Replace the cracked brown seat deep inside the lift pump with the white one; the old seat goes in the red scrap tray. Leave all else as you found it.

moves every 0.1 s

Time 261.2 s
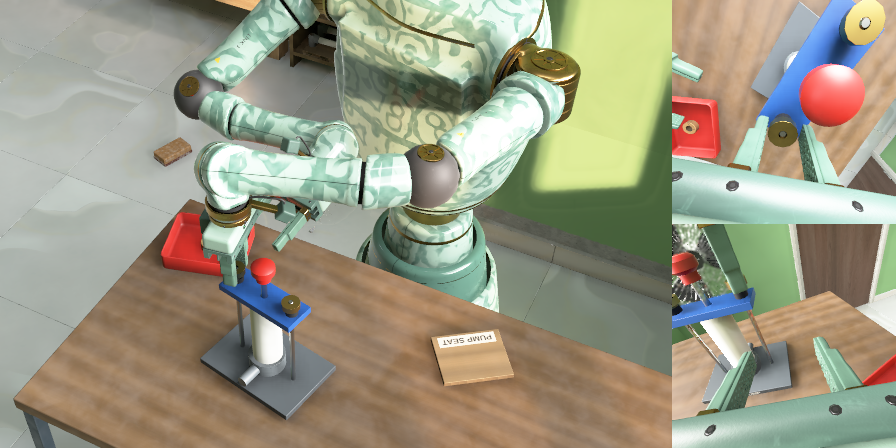C544 R471805557442530425421503562064e441790634 L464797527501600501478501402035e536745528

L501499501500446499500
L501500501499447499500
L500500500499464500500
L500499501500486500500
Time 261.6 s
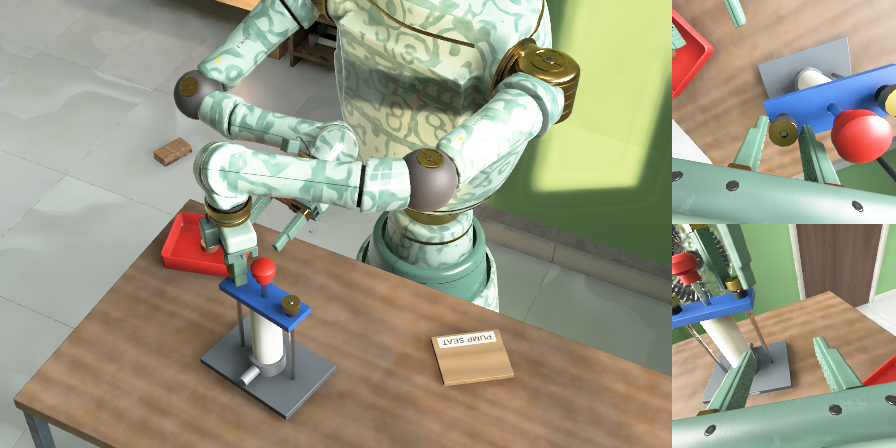C544 R471805557442530425421503562064e441790635 L464797527502600500540500408035e535747528

hold
L501499501500500500500
L501500500
L500500500500500500491
hold
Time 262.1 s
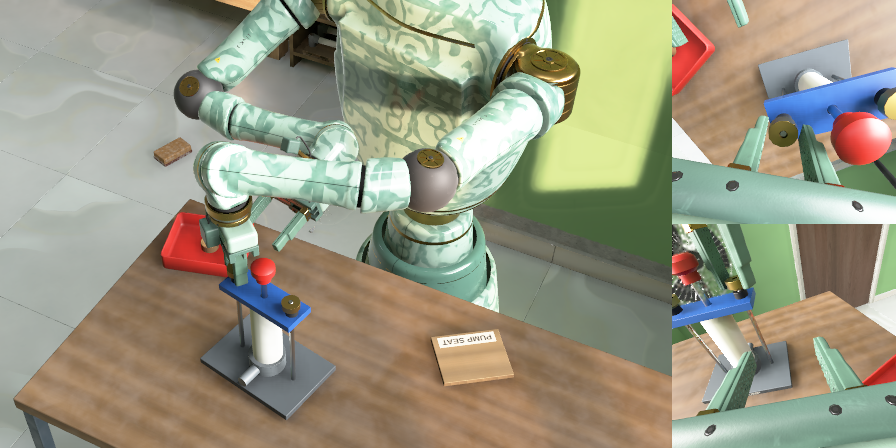C544 R471805557442530425421503562064e441790634 L464797527502600501541500409033e535747528

hold
hold
L501499500500502500500
L501500500500519500496
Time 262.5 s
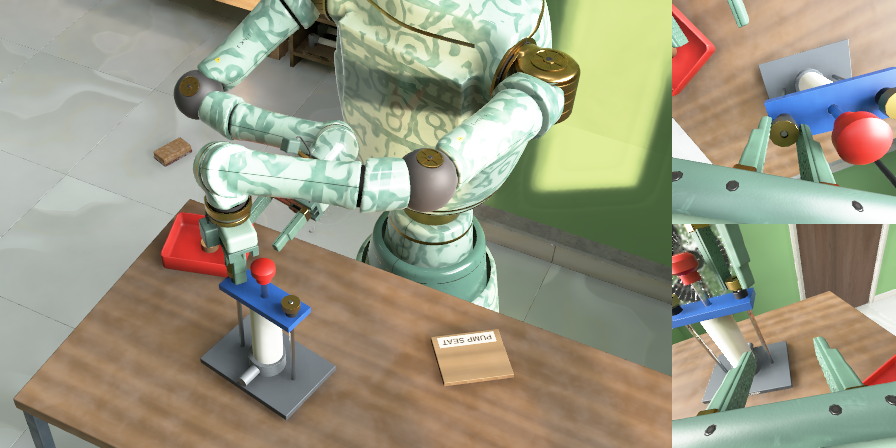C544 R471805557442530425421503562064e441790635 L464797527502600501539500408029e535747528

L501500500500540501500
L501500500501551501500e500498499
L501500500501554500500
L501500500501555500500
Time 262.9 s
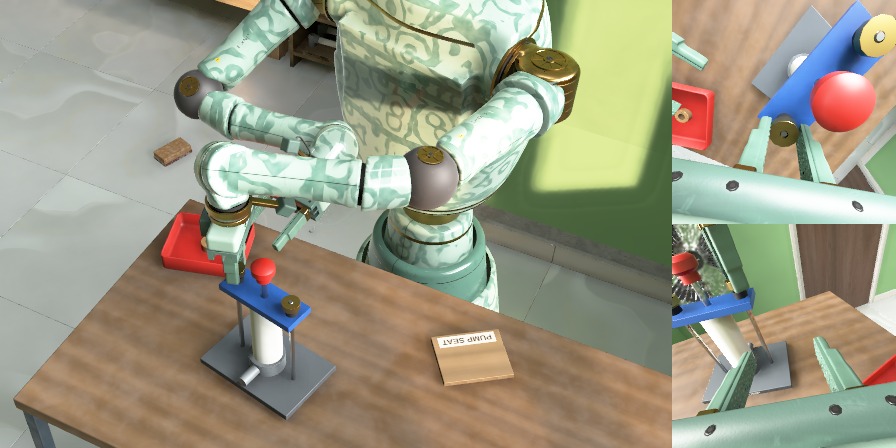C544 R471805557442530425421503562064e441790635 L464797527501600501472501404029e535745528

L501500500501555500500
L501500500501555500500
L501500499501555500500
L501500499500554500500
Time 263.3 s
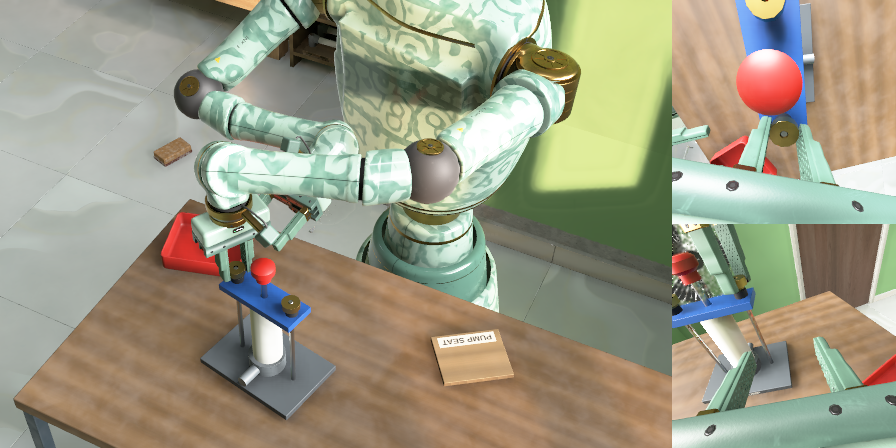C544 R471805557442530425421503562064e441790635 L464797528501600501410502456029e536743528

L500500499500554500500
L500500499500554500500
L500500499501554500500
L500500499501555500500
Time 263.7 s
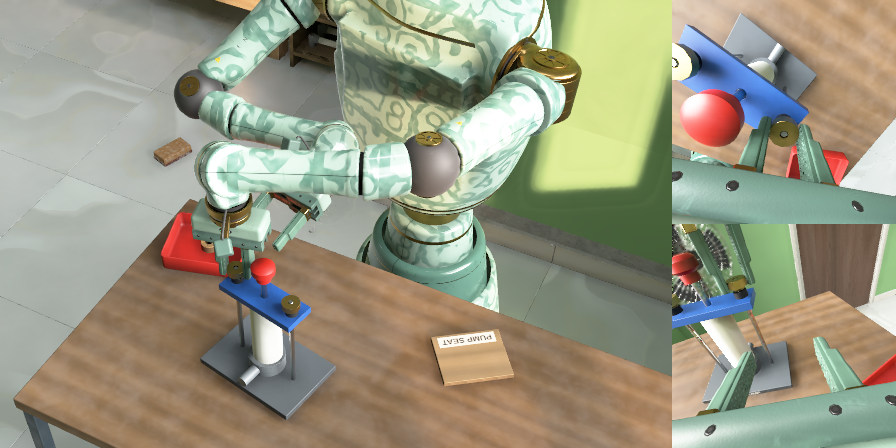C544 R471805557442530425421503562064e441790635 L464797528502600501406501535029e535740529

L500500499500555501500
L500500499500554501500
L500500499501554501500
L500500500501554501500
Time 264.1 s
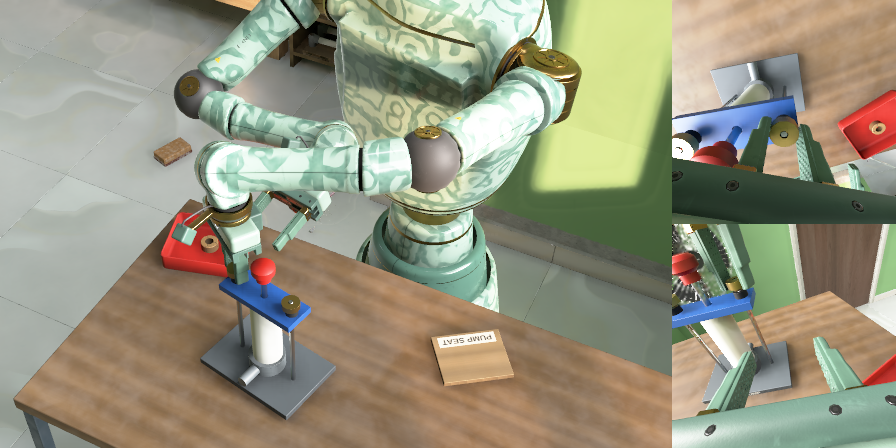C544 R471805557442530425421503562064e441790635 L464797527502600501462500592029e535738529

L500500500501555501500
L500500500501555500500
L500500500501555500500
L500500500501555500500
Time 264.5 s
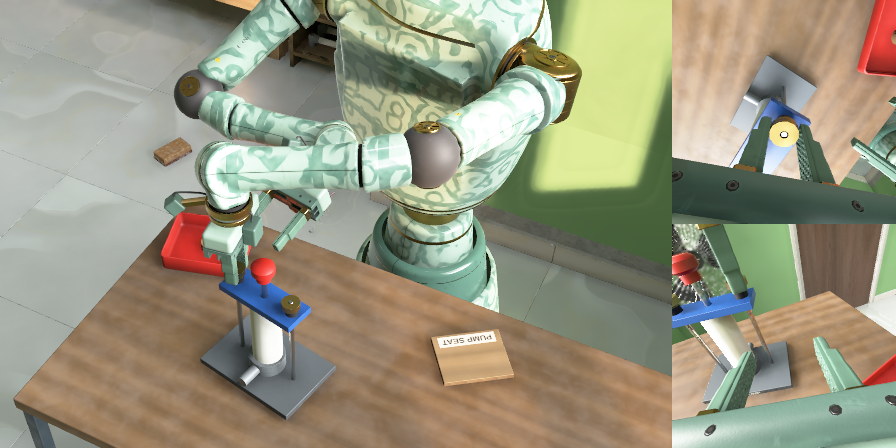C544 R471805557442530425421503562064e441790634 L464797527502600500542499591029e535736530

L500500500501555500500
L500500500501555500500
L500500500501555500500
L500500500501555500500
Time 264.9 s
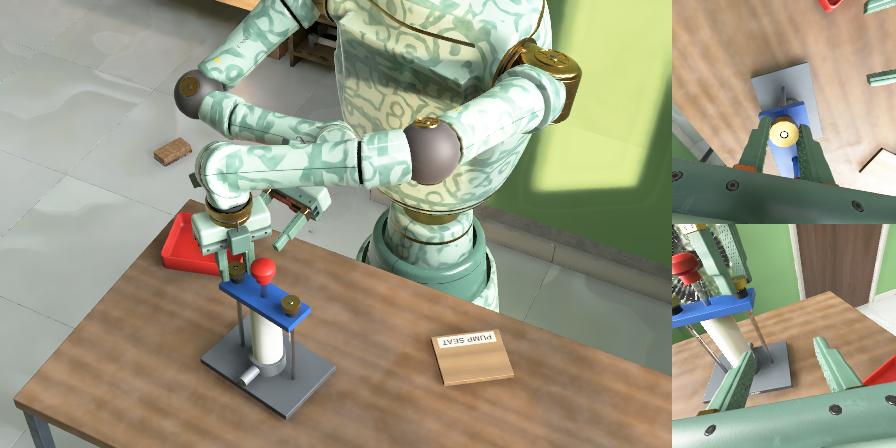C544 R471805557442530425421503562064e441790635 L464797527501600500592499540029e535735530

L500500500501554500500
L500500500501554500500
L500500500501554500500e501503499
L500500500501536500500
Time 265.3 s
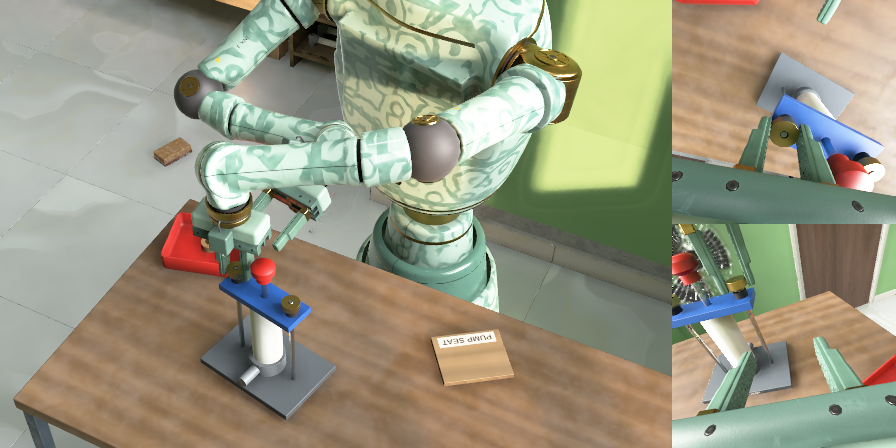C544 R471805557442530425421503562064e441790634 L464797527501600500588499452029e535734530

L501500500501514500500
L501500500500503500500
hold
L500500500500500500510
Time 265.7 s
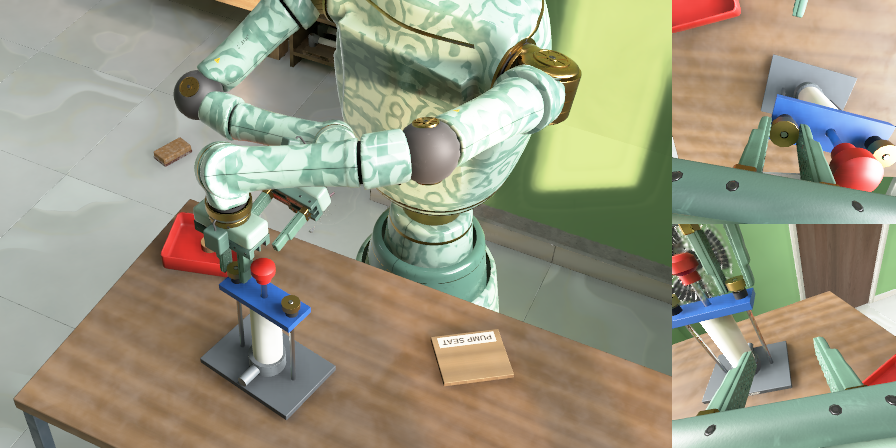C544 R471805557442530425421503562064e440790634 L464797527502600501581499441029e535735530

L500500500500500500506
L501500501500498500500
L501499501500481500500
L500499500499460500500
